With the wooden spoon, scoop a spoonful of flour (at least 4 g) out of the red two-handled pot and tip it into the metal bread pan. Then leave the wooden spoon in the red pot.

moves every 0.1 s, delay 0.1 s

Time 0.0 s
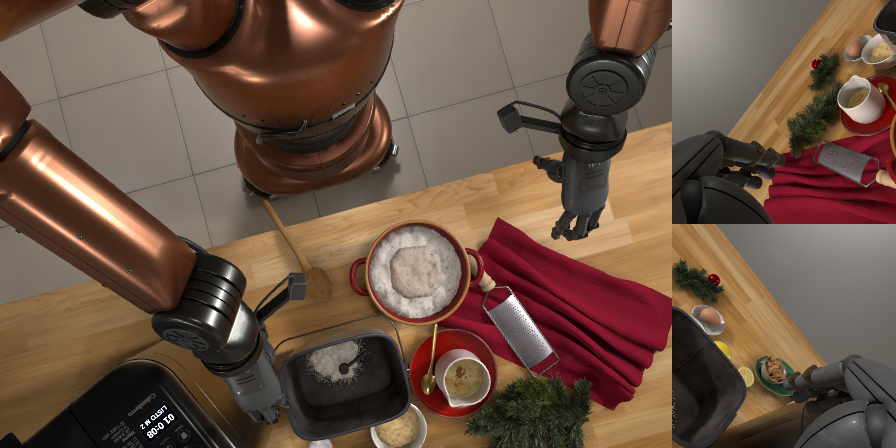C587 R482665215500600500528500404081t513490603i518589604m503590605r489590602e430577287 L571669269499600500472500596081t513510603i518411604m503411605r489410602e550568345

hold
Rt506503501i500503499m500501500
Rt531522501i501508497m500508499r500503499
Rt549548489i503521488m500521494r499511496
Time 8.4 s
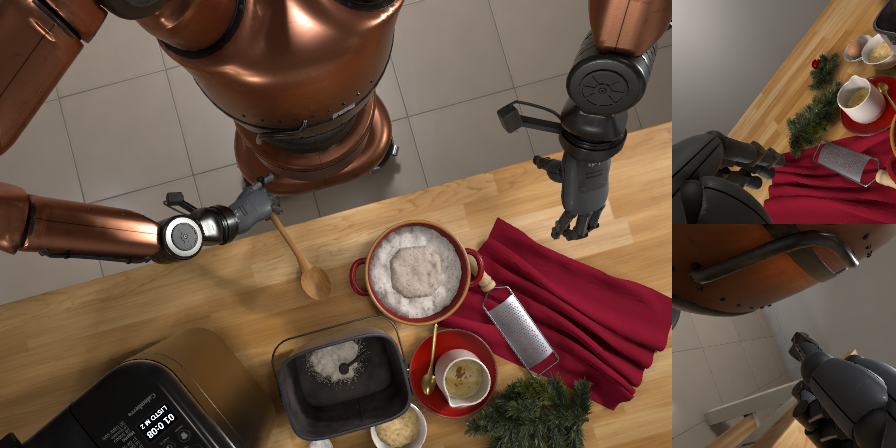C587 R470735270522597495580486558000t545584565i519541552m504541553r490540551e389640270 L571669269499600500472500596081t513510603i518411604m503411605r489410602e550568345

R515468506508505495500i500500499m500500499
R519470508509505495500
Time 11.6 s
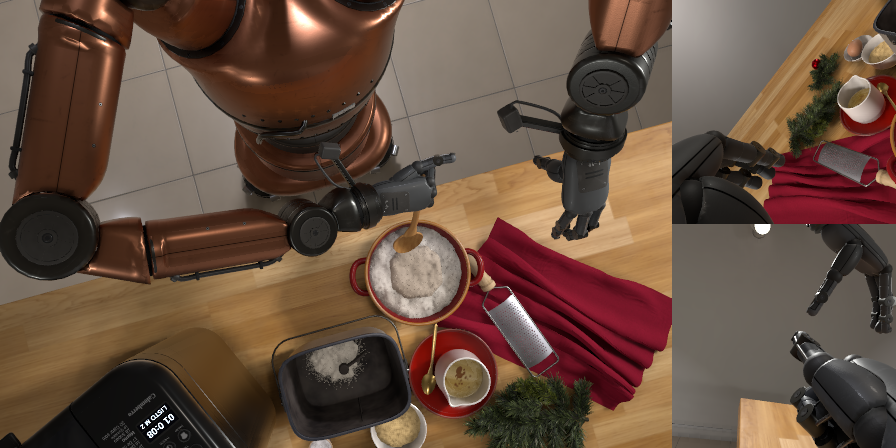C587 R536693284545566560588459479000t546584565i519539547m504538544r489536543e421648256 L571669269499600500472500596081t513510603i518411604m503411605r489410602e550568345

R502520488r500501498
R501520490498500499500r500501498
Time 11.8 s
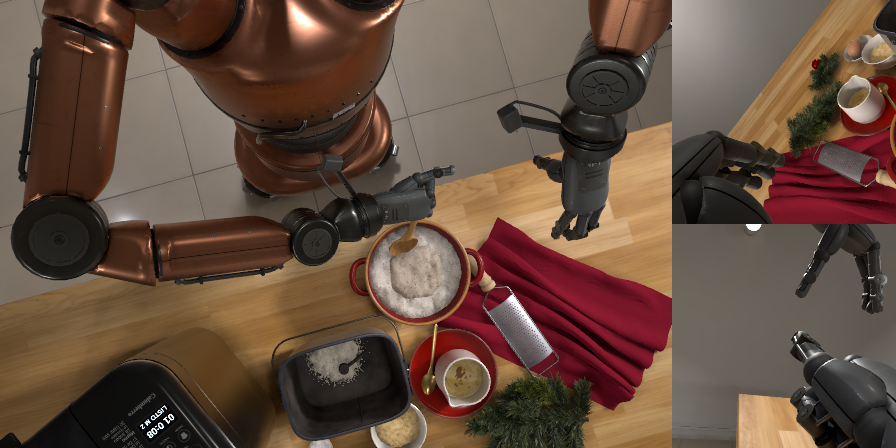C587 R536697281545563563589460477000t546584565i519539547m504538544r490536542e422652256 L571669269499600500472500596081t513510603i518411604m503411605r489410602e550568345

R501521493494500499500r500501498
R500522497490500499500
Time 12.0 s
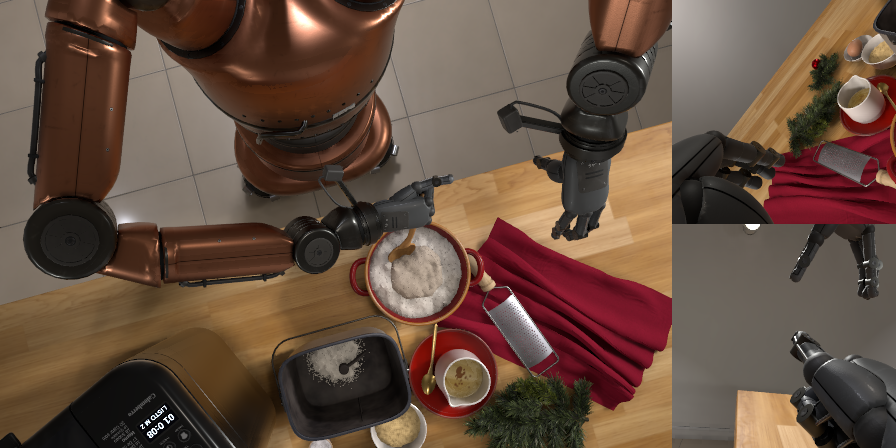C587 R537701279546564562588459477000t546584565i519539547m504538544r490536541e423655256 L571669269499600500472500596081t513510603i518411604m503411605r489410602e550568345

R500524500487500498500r500501498
R500525503485500498500
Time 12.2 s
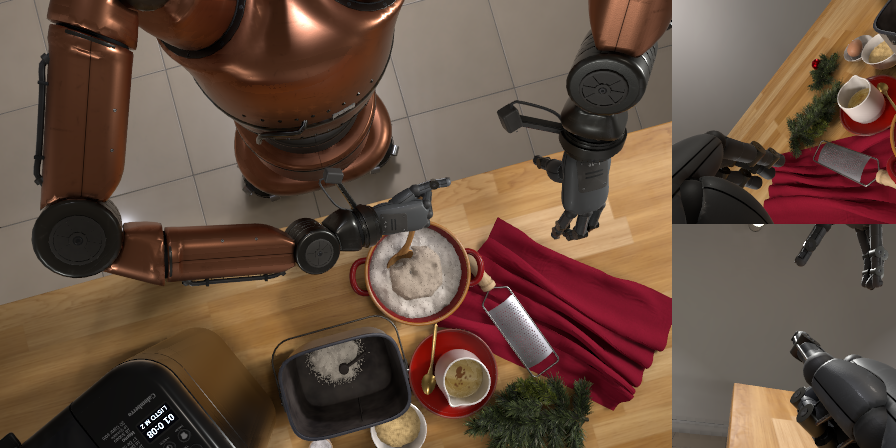C587 R537706278546567558588457480000t546584565i519539547m504538544r490535540e424658257 L571669269499600500472500596081t513510603i518411604m503411605r489410602e550568345

R499527505483500498500
R499526505482500497500
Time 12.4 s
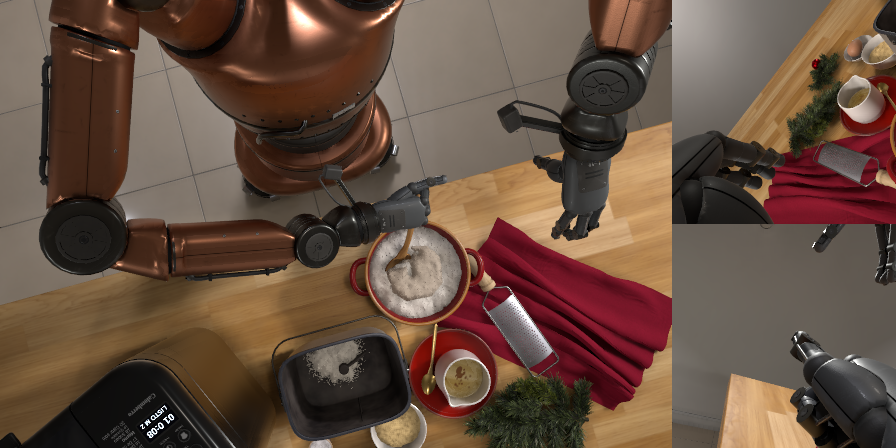C587 R537712278547572550587453485000t546584565i519539547m504538544r490535540e423662258 L571669269499600500472500596081t513510603i518411604m503411605r489410602e550568345

R499525503482500497500
R499525501482500498500
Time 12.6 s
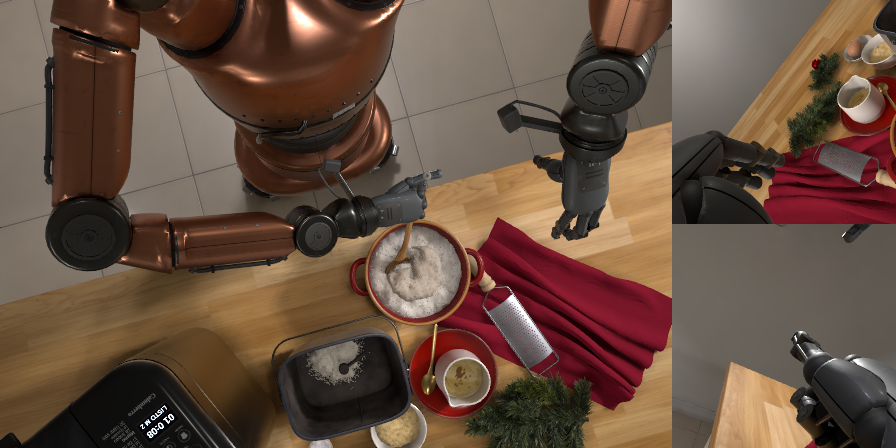C587 R537718279549577540586450492000t546584565i519539547m504538544r490535539e423666259 L571669269499600500472500596081t513510603i518411604m503411605r489410602e550568345

R500525500482500498500
R501525500482500497500
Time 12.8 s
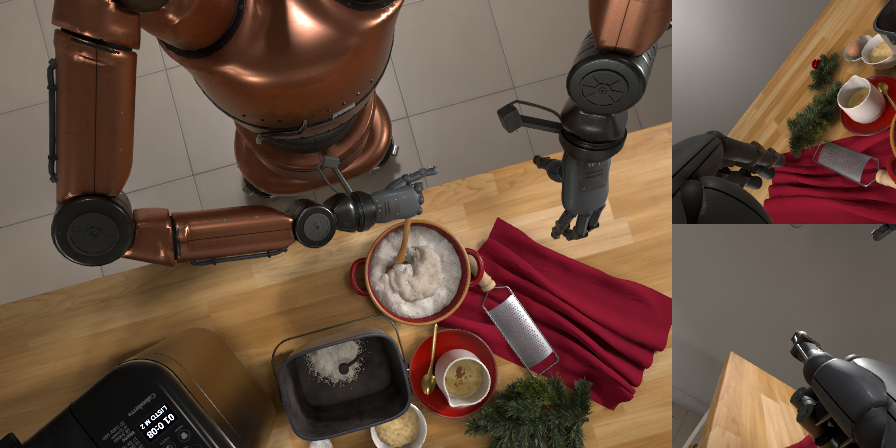C587 R536724279551581529585447499000t546584565i519539547m504538544r490535539e422670261 L571669269499600500472500596081t513510603i518411604m503411605r489410602e550568345

R501523501482499497500
R500521501482498497500
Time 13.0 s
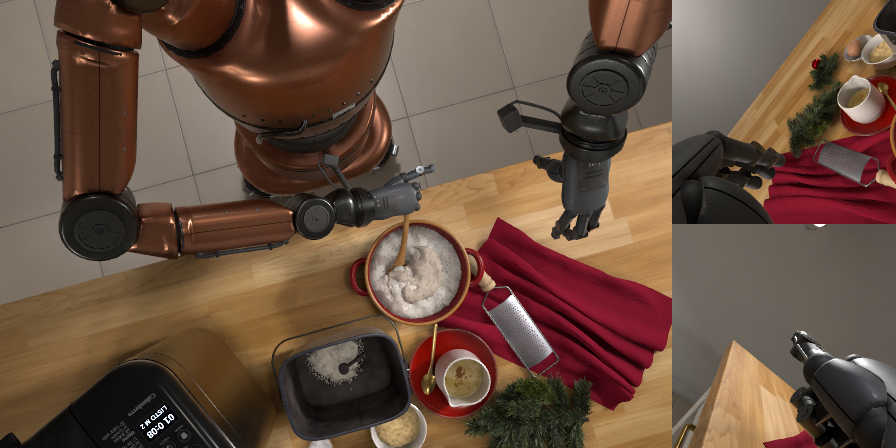C587 R537729279552583518584446506000t546584565i519539547m504538544r490535539e422675263 L571669269499600500472500596081t513510603i518411604m503411605r489410602e550568345

R500518501482498496500
R500516502482497496500
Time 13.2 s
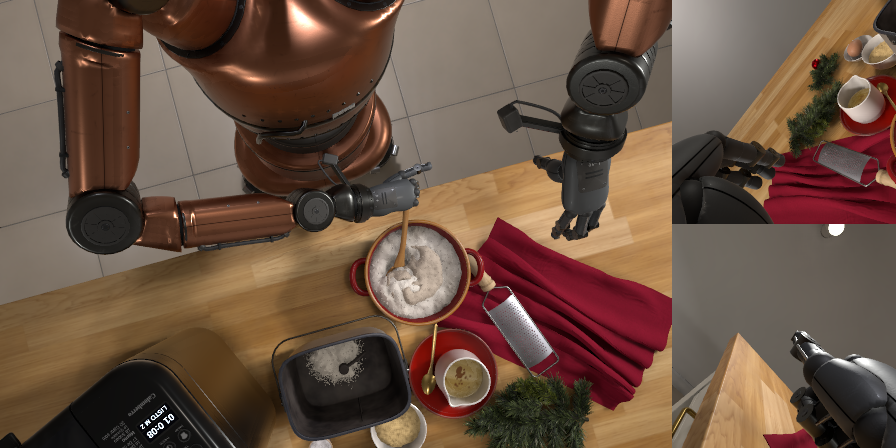C587 R537734279554584507582445515000t546584565i519539547m504538544r490535539e421680265 L571669269499600500472500596081t513510603i518411604m503411605r489410602e550568345

R499516503482497497500
R499515502482497497500
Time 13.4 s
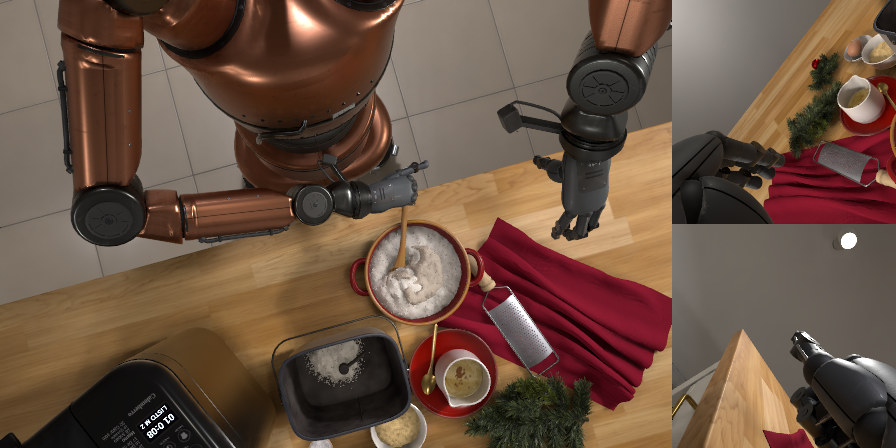C587 R537738279557582497580445524000t546584565i519539547m504537544r490535539e420684268 L571669269499600500472500596081t513510603i518411604m503411605r489410602e550568345

R500515502482497497500
R501511501484498498500
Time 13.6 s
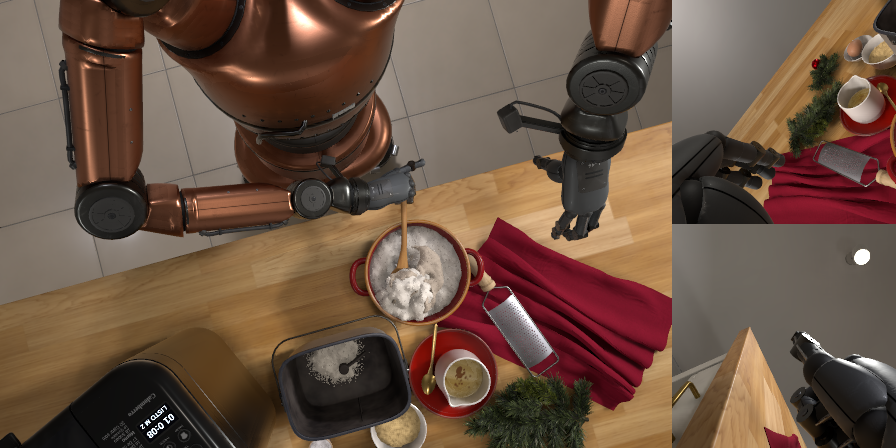C587 R537741279559580487578447533000t546584565i519539547m504537544r490535539e420688271 L571669269499600500472500596081t513510603i518411604m503411605r489410602e550568345

R501504500486499498500
R500496502489499498500
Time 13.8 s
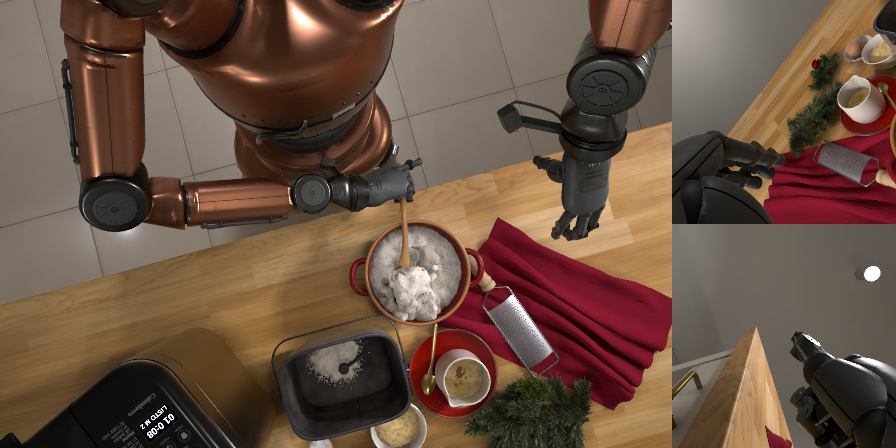C587 R537744278561576478577450540000t546584565i519539547m504538544r490535539e419691273 L571669269499600500472500596081t513510603i518411604m503411605r489410602e550568345

R500490505492500499500m500502500
R499488505494500499500i500501500m500501500r500501501e498492494
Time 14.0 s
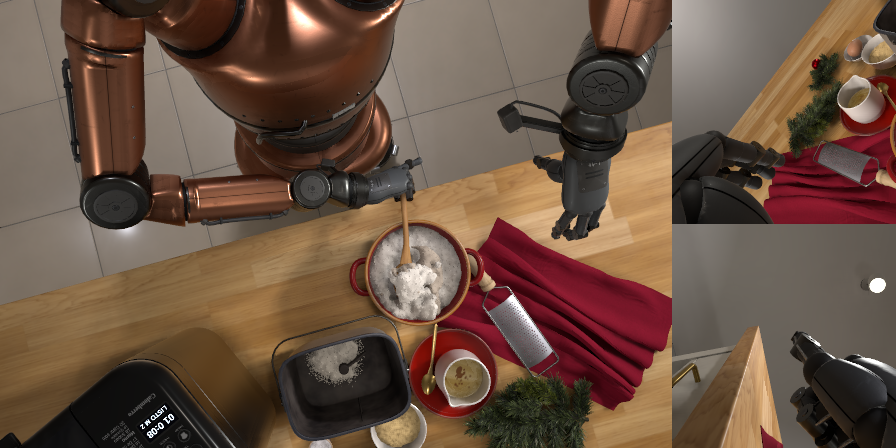C587 R537743279562573472576453545000t546584565i519539547m504538544r490535539e419692274 L571669269499600500472500596081t513510603i518411604m503411605r489410602e550568345

R499488506i500501499e498493495
R499492504499500500500e499495496
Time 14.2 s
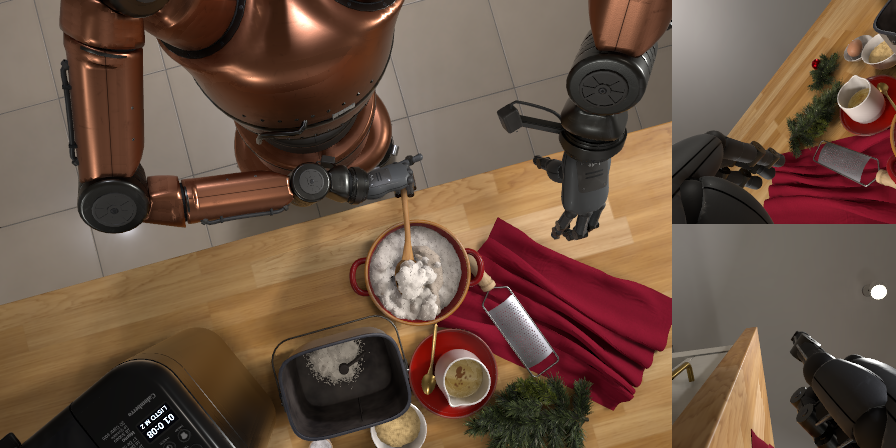C587 R537740280563571469575454547000t546584565i519539547m504537545r490535540e419690272 L571669269499600500472500596081t513510603i518411604m503411605r489410602e550568345

hold
R499499500
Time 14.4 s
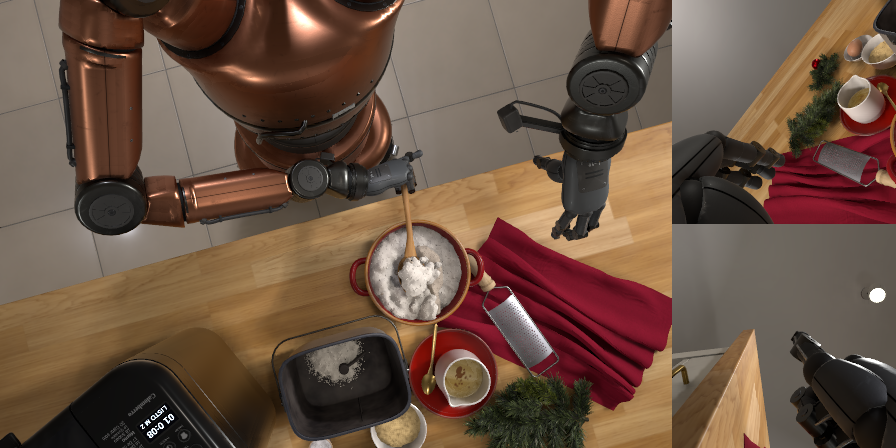C587 R537738281563571468575454548000t546584565i519539547m504537545r490535541e419689272 L571669269499600500472500596081t513510603i518411604m503411605r489410602e550568345

Ri500502499m500502499r500501498
hold
